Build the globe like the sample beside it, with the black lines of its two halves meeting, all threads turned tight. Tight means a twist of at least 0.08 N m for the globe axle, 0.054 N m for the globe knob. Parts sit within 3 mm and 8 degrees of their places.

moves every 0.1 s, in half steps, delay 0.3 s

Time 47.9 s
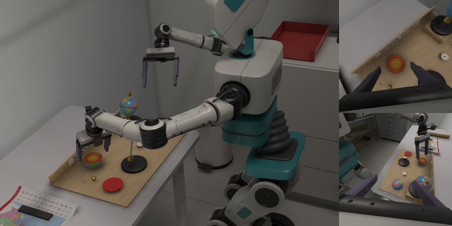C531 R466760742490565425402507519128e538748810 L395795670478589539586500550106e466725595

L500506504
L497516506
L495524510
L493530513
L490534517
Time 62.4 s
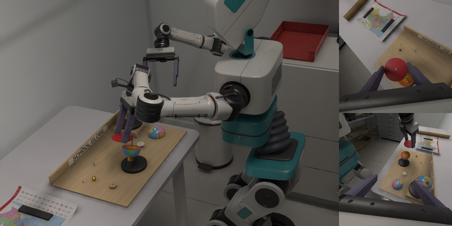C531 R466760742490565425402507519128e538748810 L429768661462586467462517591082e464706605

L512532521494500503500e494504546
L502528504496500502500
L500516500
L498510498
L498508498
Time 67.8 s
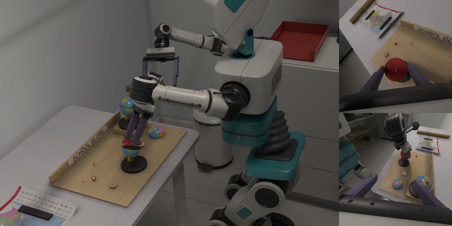C531 R466760742490565425402507519128e538748810 L435784670458580457460526588082e459702629

L498510496
L496508496
L498506498
hold
hold
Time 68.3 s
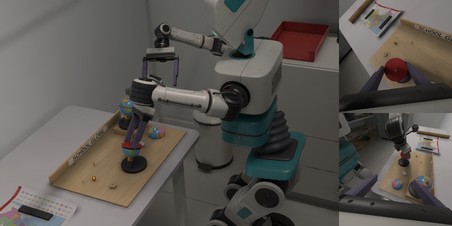C531 R466760742490565425402507519128e538748810 L434787669458580457460526588082e458704629

L500500500500500500526
hold
hold
hold
hold
hold
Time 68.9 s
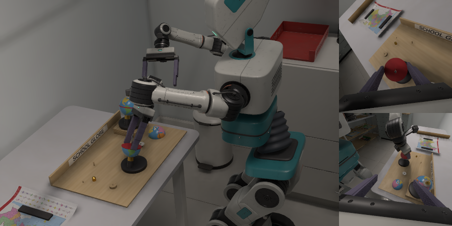C531 R466760742490565425402507519128e538748810 L434787669457580457460526588083e458704629

hold
L502496502
L504492504
L513478513
L522464522500502500500
L538460548503518490500
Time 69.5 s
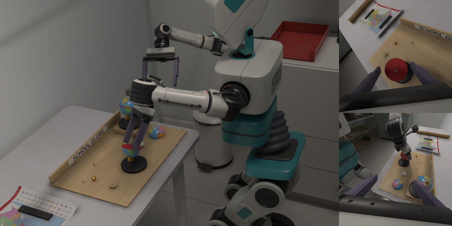C531 R466760742490565425402507519128e538748810 L434786669458580457460526588108e458704629

L551466573506538478500e509474515
L557486594511558473500
L560508606515576469500
L558528608517584471500
L552540609520588478500
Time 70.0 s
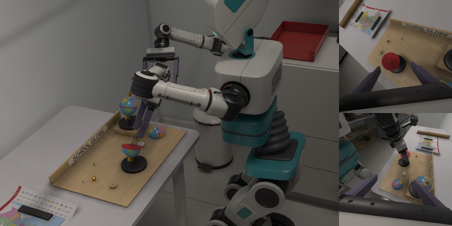C531 R466760742490565425402507519128e538748810 L444778682458585469482526595108e460699632

L544552605521586486500e487542493
L535560594523582492500e487546489
L523558573520570498500
L509550551518552500500
L501534528514532501500
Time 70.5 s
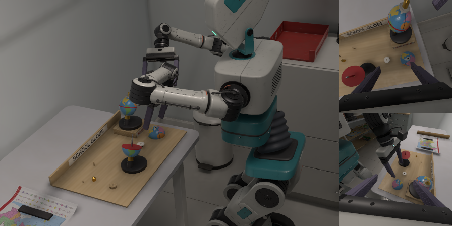C531 R466760742490565425402507519128e538748810 L458788711470594514560508580108e458705633

L499520512508516501500
L500508504504508500500
hold
L500502500
hold
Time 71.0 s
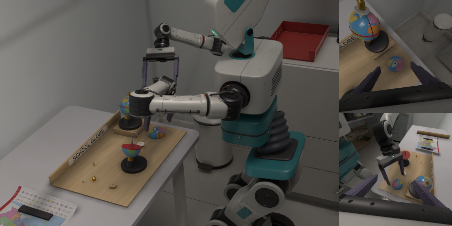C531 R466760742490565425402507519128e538748810 L460797721478591534584500554108e456715629

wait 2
L500502502
L498510504
L495518506
L491526509
L491530511
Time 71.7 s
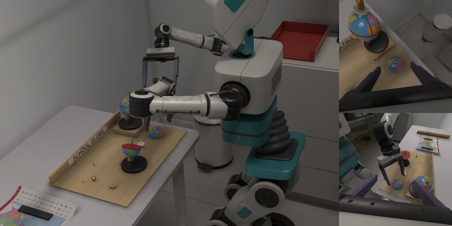C531 R466760742490565425402507519128e538748810 L460798722478591535585500553108e455716629

L493532511
L493530511
L493526509
L495520508e499506510
L498514504
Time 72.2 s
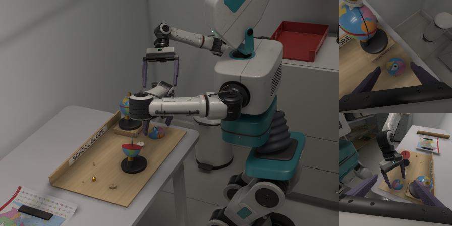C531 R466760742490565425402507519128e538748810 L458805724478591535585500553108e455720632

L498508504
hold
hold
L500500500500500500464
hold
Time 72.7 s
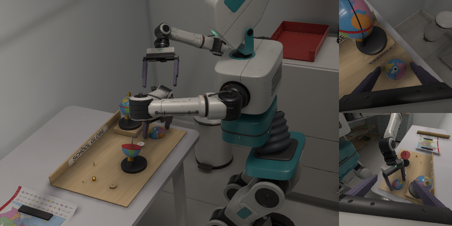C531 R466760742490565425402507519128e538748810 L457810726478591535585500553108e454723634

hold
hold
hold
hold
hold
hold
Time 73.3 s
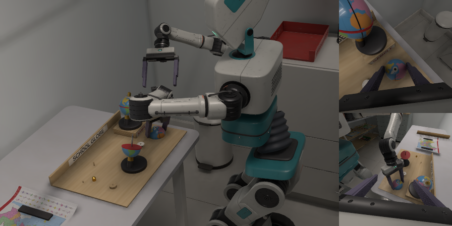C531 R466760742490565425402507519128e538748810 L457810726478591535585500553078e454723634

L500494500500500500490
L498486498
L498468496498498500500
L495448487496494502500
L487428467491484505500
L477414444487474509500e512436483
L467412422483466512500e516432479
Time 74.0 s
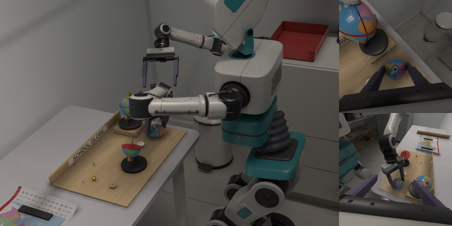C531 R466760742490565425402507519128e538748810 L457805725478592534584500554077e455721634

L463416408479460514500e518436478
L459424400478456516500e519444474
L458430393480456518500e521452474
L456442391482458520500e519462470
L458454395484462521500e517472469
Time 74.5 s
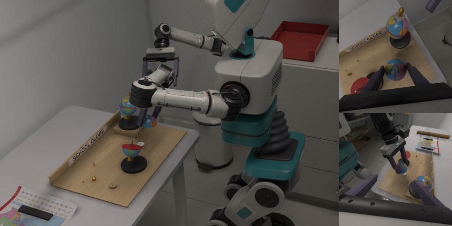C531 R466760742490565425402507519128e538748810 L449782706461591512564517575077e458705628

L464476412486470519500e512484477
L474496435490478515500
L484504462495486510500
L494506483498492504500
L497508494
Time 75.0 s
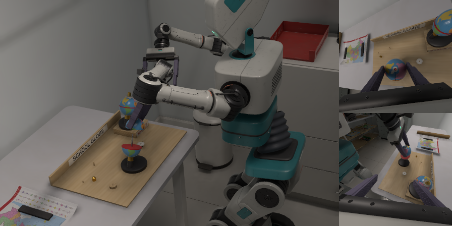C531 R466760742490565425402507519128e538748810 L438771680446583484531537588077e463696619

L498508498
hold
L500502500
hold
hold
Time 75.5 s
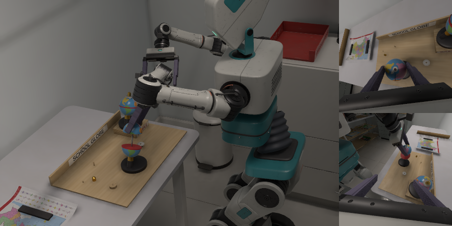C531 R466760742490565425402507519128e538748810 L437772676445581480526539588077e463697618

hold
L500502498
L498506498
L498508498
L498510496
L498510496
L498510496
L498510496
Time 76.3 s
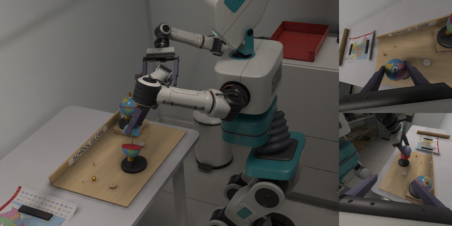C531 R466760742490565425402507519128e538748810 L436773676445581480526539589077e463698618

L498510496
L496510496
L498510496
L498508496
L498510496
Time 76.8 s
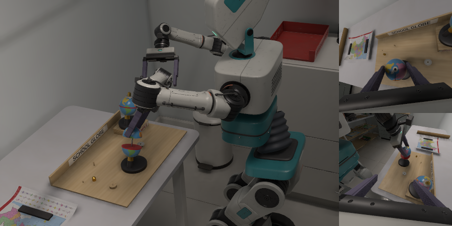C531 R466760742490565425402507519128e538748810 L436777674445581480526539588077e462700617

L498510498
L498510498
L496510496
L496510496
L498508496
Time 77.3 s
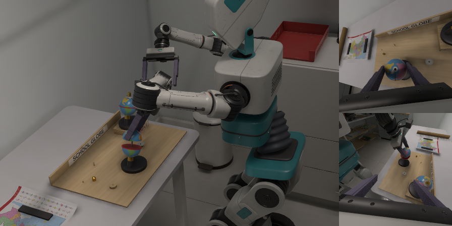C531 R466760742490565425402507519128e538748810 L435779674445581480526539589077e462701616

L498508496500500502500
L498510496
L498510496
L498510496
L496510496
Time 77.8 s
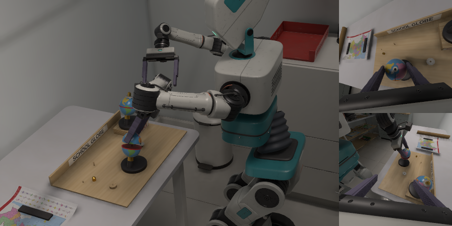C531 R466760742490565425402507519128e538748810 L435782672445581480525539588077e461703616

L496510496
L498510496
L498508498
L498504498
L498502500500500500529
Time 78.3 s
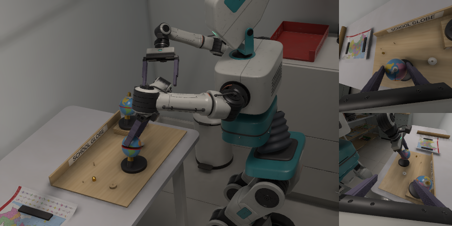C531 R466760742490565425402507519128e538748810 L434785671445581480525539588077e461704615

hold
hold
L500500500
hold
hold
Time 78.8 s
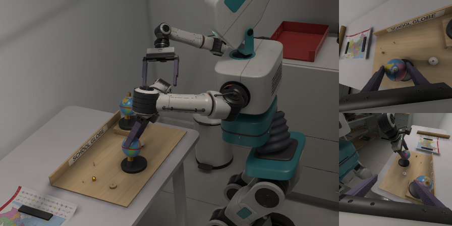C531 R466760742490565425402507519128e538748810 L434786671445581480525539589085e461705615

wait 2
L504496500
L508488503
L519472510
L532458519502500498500e506470517
L548454545508498497500e505464533
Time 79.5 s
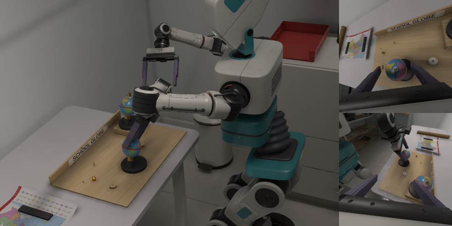C531 R466760742490565425402507519128e538748810 L435785671445581480525539588106e461705615

L555464574517498494460
L547498593523498488460
L531536599527496487460
L506572585527496487460
L486592563527496487475e481558508
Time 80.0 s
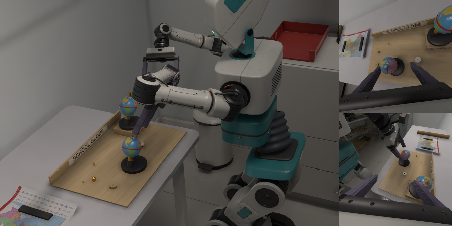C531 R466760742490565425402507519128e538748810 L446775684448584487526530592106e462698621

L476586538523496488500e485554487
L476568520519498492500e492544481
L483544508513500495500
L492524503506500497500
L496510502
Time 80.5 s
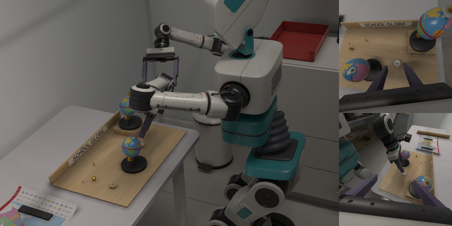C531 R466760742490565425402507519128e538748810 L445797702459591507524503597056e456712628

hold
hold
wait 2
L498504500
L494512501
L492520503
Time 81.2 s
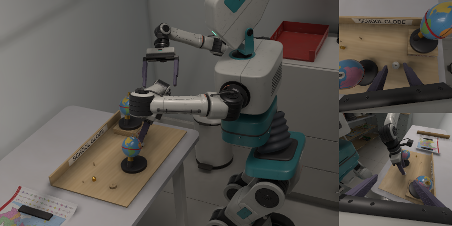C531 R466760742490565425402507519128e538748810 L443800702460591509524500597056e456714626

L490526503
L488528503
L488526503
L490520503
L494514501
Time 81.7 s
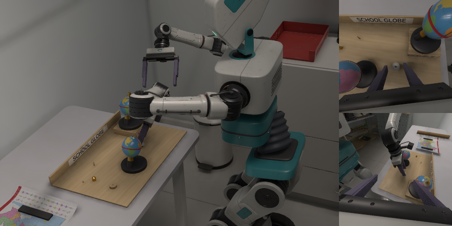C531 R466760742490565425402507519128e538748810 L442804703460591509524500597056e456716627

L498508500
hold
L500500500
L500500500500500500467
hold
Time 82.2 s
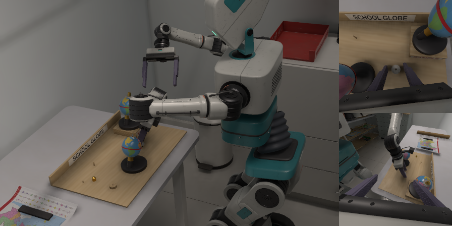C531 R466760742490565425402507519128e538748810 L439809703460591509524500597056e455719628

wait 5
L500500500500500500490
hold
hold
hold
hold
L500494500
L500486500
L500468500
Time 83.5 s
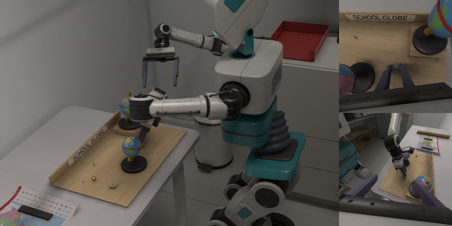C531 R466760742490565425402507519128e538748810 L439809703460591509524500597030e455719628

L500448496498500502500
L500424480489500505500e509450493
L498404462481500510500e514434497
L497394445475500514500e519432494
L497394431470500515500e521438490
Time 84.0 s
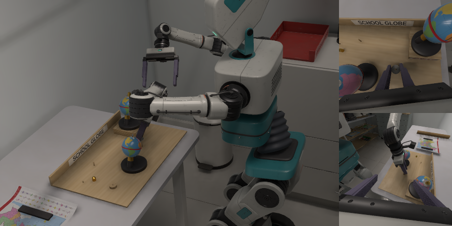C531 R466760742490565425402507519128e538748810 L439800702459591508524502597030e456716627

L495410423469500513500e522446482
L493432423471498511500e520458480
L490468435477498510500
L491498451485498507500
L493510471492500503500
